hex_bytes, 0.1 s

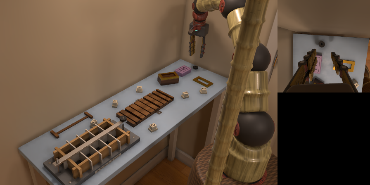R 342 713 1462, 8 99 11, 80 0 -60, 44. Camera 834, 1 56 83, 100 -2 0

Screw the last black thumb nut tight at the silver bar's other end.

8498028C47FB8097FBAA5
